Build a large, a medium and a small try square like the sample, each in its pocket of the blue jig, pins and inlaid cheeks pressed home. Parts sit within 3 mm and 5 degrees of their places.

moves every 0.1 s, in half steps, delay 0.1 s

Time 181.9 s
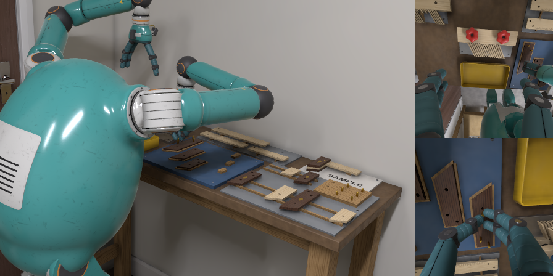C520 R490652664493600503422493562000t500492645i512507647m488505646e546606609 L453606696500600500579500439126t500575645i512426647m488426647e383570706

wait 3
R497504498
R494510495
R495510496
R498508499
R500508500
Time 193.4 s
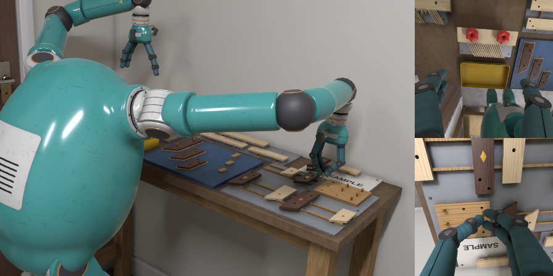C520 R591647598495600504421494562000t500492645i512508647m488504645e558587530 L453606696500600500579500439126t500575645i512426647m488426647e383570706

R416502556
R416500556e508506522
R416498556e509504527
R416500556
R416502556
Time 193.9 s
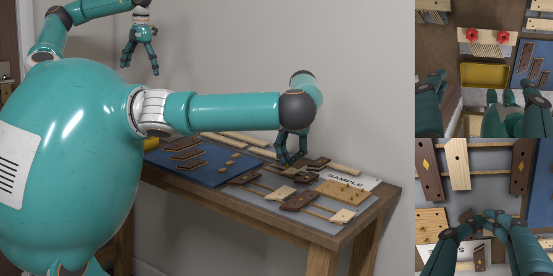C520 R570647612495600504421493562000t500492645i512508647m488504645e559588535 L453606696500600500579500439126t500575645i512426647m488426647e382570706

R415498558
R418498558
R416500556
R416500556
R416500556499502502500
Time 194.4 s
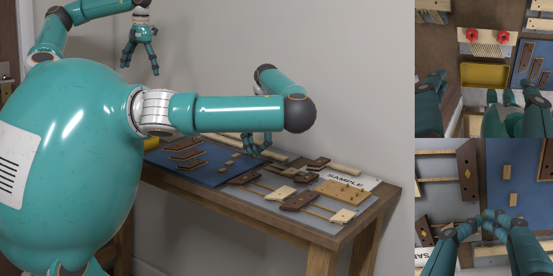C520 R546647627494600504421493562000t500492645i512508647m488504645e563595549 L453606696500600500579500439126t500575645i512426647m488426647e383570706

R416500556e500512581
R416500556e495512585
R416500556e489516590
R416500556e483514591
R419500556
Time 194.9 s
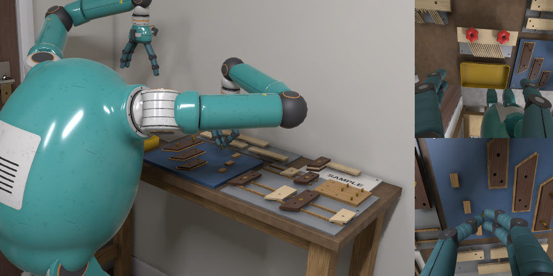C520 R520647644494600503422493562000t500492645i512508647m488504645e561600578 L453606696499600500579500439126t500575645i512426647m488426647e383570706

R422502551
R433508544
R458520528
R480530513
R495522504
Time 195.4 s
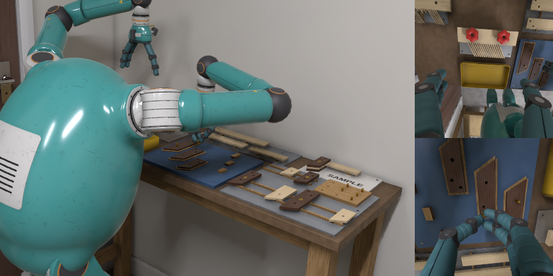C520 R506651654494600503422493562000t500492645i512508647m488504646e555604594 L453606696500600500579500439126t500575645i512426647m488426647e383570706

R500510500
hold
hold
R500500500
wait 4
R500504497
R496510495
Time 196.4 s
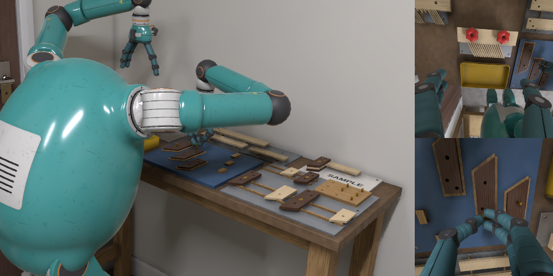C520 R505652654493600503422493562000t500492645i512508647m488504646e556605593 L453606696500600500579500439126t500575645i512426647m488426647e382570706

R498510496
R498510499
R500508500
R500506500
R500506500
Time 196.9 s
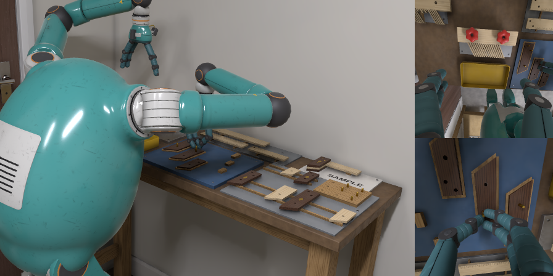C520 R505654653493600503422493562000t500492645i512508647m488504646e556606593 L453606696500600500579500439126t500575645i512426647m488426647e382570706

hold
hold
hold
hold
hold
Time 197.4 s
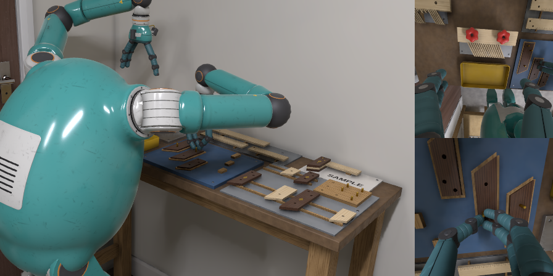C520 R505655653493600503422493562000t500492645i512508647m488504646e556607593 L453606696500600500579500439126t500575645i512426647m488426647e382570706

hold
R500502500t500506498i500494498m500497499
R500504500t500506498m500496499
Rt500502499i500498499m500499499
R500502500t500498500i500501500m500502500
Rt500496500i500502500m500504500
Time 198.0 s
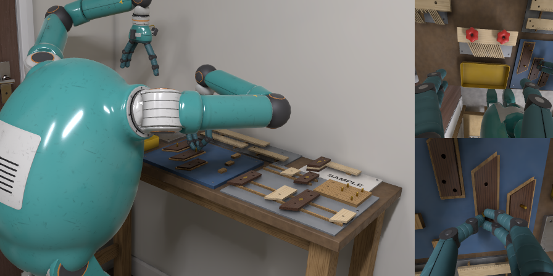C520 R505656653493600503422493562000t500493645i512508647m488503645e556607593 L453606696500600500579500439126t500575645i512426647m488426647e382570706

Rt500496500i500504500m500505500
Rt500495500i500505499m500505500
Rt500495500i500504500m500507501
Rm500506501
R500498500m500505501
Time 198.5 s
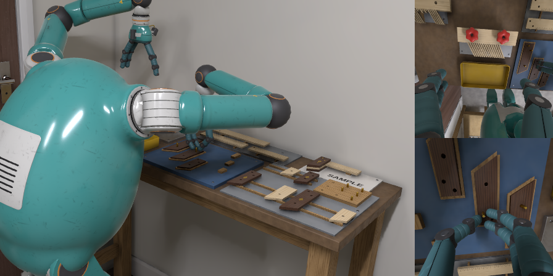C520 R505656653493600503422493562006t500487645i512513646m488509645e556607593 L453606696500600500579500439126t500575645i512426647m488426647e382570706

R500492500
R497484500498500499500
R490482503498500496500
R486484505498500493500
R485490503496500492500
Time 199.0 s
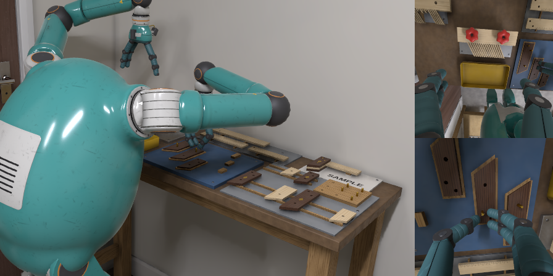C520 R504653653495600502422495562011t500485645i512514647m488513646e554605596 L453606696500600500579500439126t500575645i512426647m488426647e382570706

R484496505496500492500
R489502504
R496506502
R500508500
R501510498
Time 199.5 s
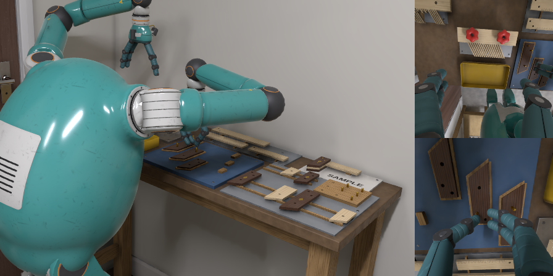C520 R501652654500600500422500562011t500485645i512514647m488514646e552604600 L453606696500600500579500439126t500575645i512426647m488426647e382570706

R501510498
R501512498
R501514498t500499501
R501516498
R500520500
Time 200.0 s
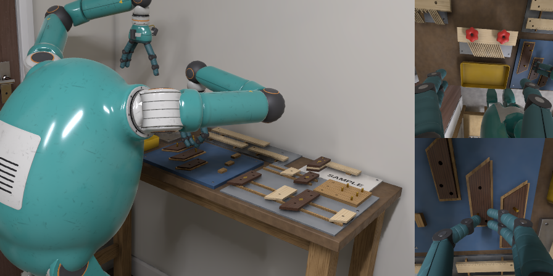C520 R502654654500600500422500562010t500486644i512514647m488514646e552605599 L453606696500600500579500439126t500575645i512426647m488426647e382570706

R500524500t500497502
R498524499
Rt500496503
Rt500495504
Rt500494504
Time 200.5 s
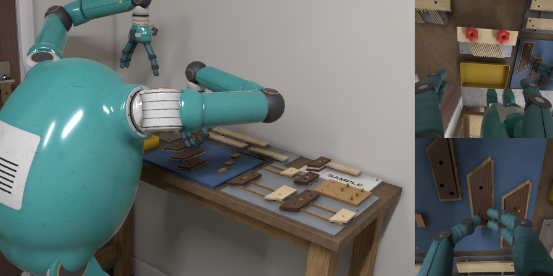C520 R502654654501600500422501563009t500488643i512514647m488514646e552605599 L453606696500600500579500439126t500575645i512426647m488426647e382570706

R497520500t500494505
R499504502t500493505
R504486498
R527474485t500494503
R552466472t500499500e529472446
R572478459t500503498
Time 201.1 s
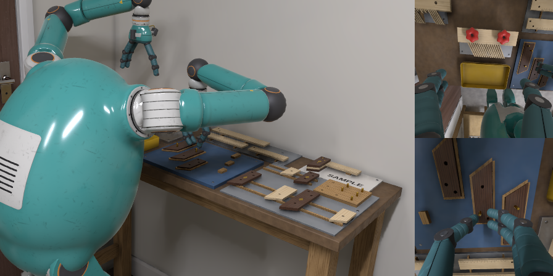C520 R504651653500600500422500562015t500481648i512514647m488514646e554604597 L453606696500600500579500439126t500575645i512426647m488426647e382570706

R584494454502500501500t500504497
R589502450500500503500
R591500451
R589502450
R588502452502500501500
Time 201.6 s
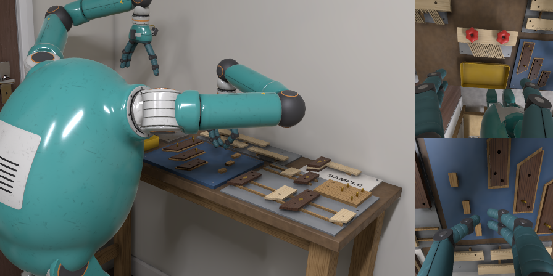C520 R527648640499600501422498562011t500485645i512514647m488514646e562600574 L453606696500600500579500439126t500575645i512426647m488426647e382570706

R590502453
R588502452
R588500452502500501500e496476434
R588500452e493478437
R588502452e492482445
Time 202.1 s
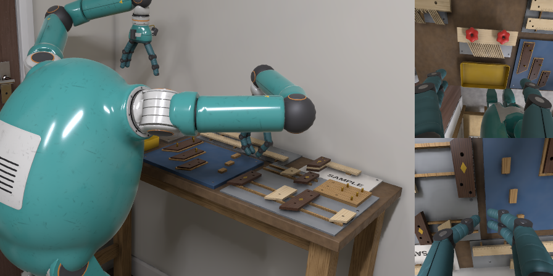C520 R551649627497600502422496562011t500485645i512514647m488514646e563595552 L453606696500600500579500439126t500575645i512426647m488426647e382570706

R590502453500500500500e491486453
R590502453500500503500e491486463
R589502450
R588500452
R588504452500500500500
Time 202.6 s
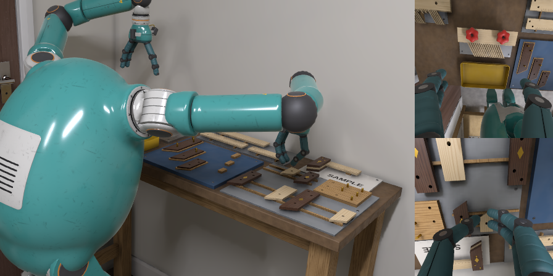C520 R576649614496600503422495562011t500485645i512514647m488514646e561591539 L453605696500600500579500439126t500575645i512426647m488426647e382570706

R588500452
R588500452502500501500
R585502455
R580504456
R564512463
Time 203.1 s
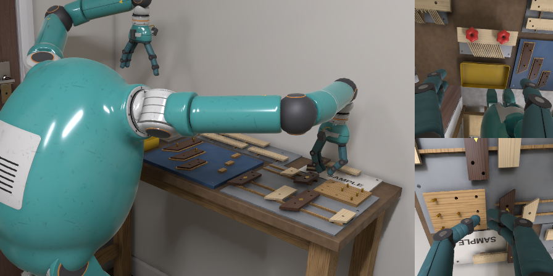C520 R603649600494600504422493562011t500485645i512514647m488514646e561592538 L453606696500600500579500439126t500575645i512426647m488426647e382570706

R545518474500500500500
R524520488
R507518498
R500510500
hold
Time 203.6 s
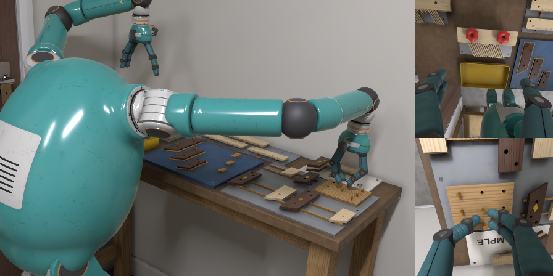C520 R612653595494600504422493562011t500485645i512514647m488514646e562595540 L453606696500600500579500439126t500575645i512426647m488426647e382570706

R500500500
hold
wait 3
R500504500
R500510500
R500514500
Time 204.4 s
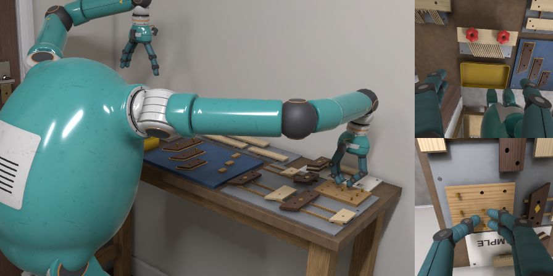C520 R612654595494600504422493562011t500485645i512514647m488514646e562595540 L453606696500600500579500439126t500575645i512426647m488426647e382570706

R500514500
R500514500
R500512500
hold
R500502500
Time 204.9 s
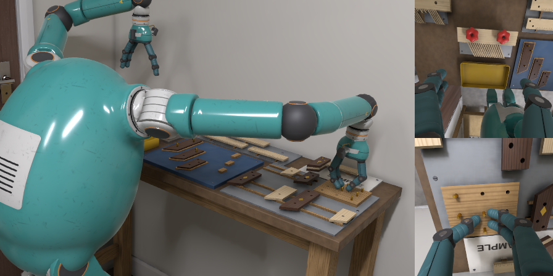C520 R612658595494600504422493562011t500485645i512514647m488514646e562596540 L453606696500600500579500439126t500575645i512426647m488426647e382570706

Rt500504500i500496500m500497500
Ri500495500m500496500
Rt500504500i500495500m500496500
Rt500504500i500495500m500496500
Rt500504500i500495500m500496500
Rt500504500i500495500m500496500
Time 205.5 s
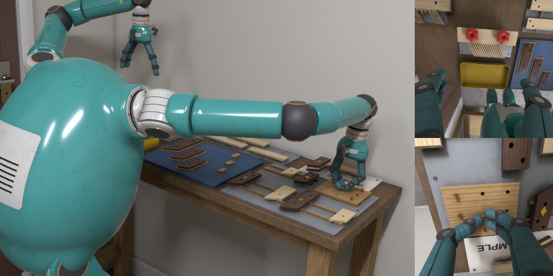C520 R612658595494600504422493562001t500490645i512509647m488509646e562596540 L453606696500600500579500439126t500575645i512426647m488426647e382570706

Rt500499500i500499499m500495500
Rt500502499i500496498m500499499
Rt500506497i500494497m500498498
R500502500
Rm500498499
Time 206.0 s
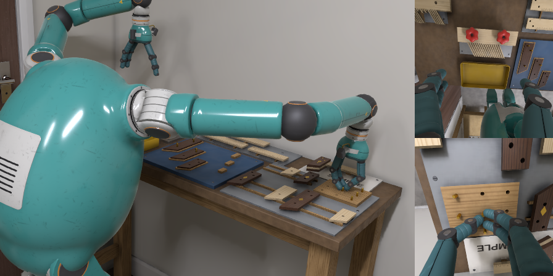C520 R612658595494600504422493562000t500492645i512507647m488505645e562596540 L453606696500600500579500439126t500575645i512426647m488426647e382570706

Ri500494498
Rt500502499i500495498m500500501
Rt500501500i500496499m500502501
hold
Ri500496498
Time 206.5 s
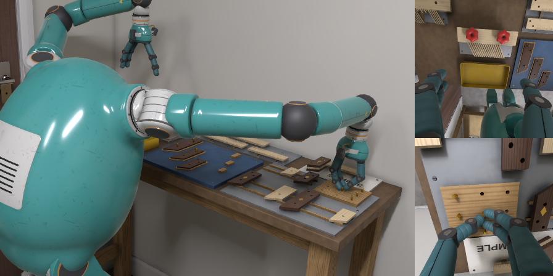C520 R612658595494600504422493562000t500492645i512508647m488505645e562597540 L453606696500600500579500439126t500575645i512426647m488426647e382570706

R500496500
R500488500
R502472501
R498460503e499478502
R471458518
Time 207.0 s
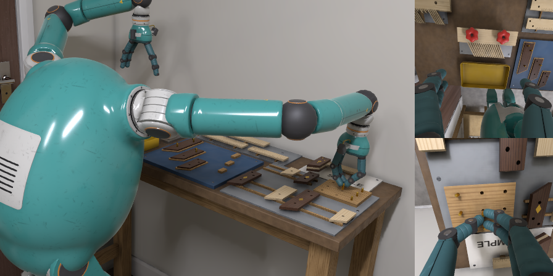C520 R612654595494600504422493562000t500492645i512507647m488506646e562596540 L453606696500600500579500439126t500575645i512426647m488426647e382570706

R442464536
R425480548
R417494552
R413500554
R412500555
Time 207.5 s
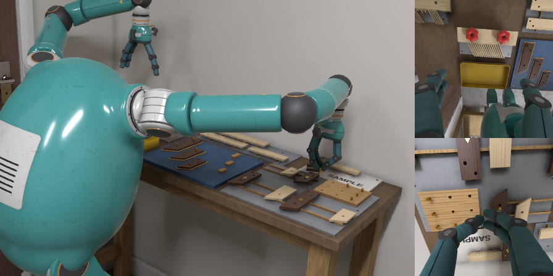C520 R593647606495600504422493562000t500492645i512507647m488506646e561591538 L453606696500600500579500439126t500575645i512426647m488426647e382570706

R412498555
R413498554
R413500554e507504533
R412500555
R412500555499498502500
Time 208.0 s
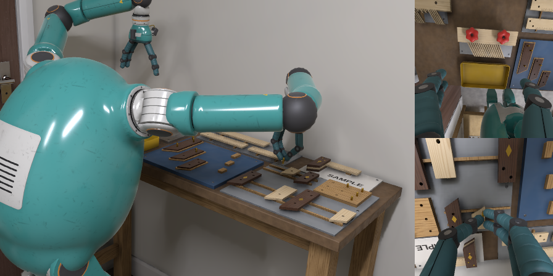C520 R569647621495600504422493562000t500492645i512507647m488506646e562592543 L453605696500600500579500439126t500575645i512426647m488426647e382570706

R413502554
R414498555
R412498555
R410500554e499510573
R412500555
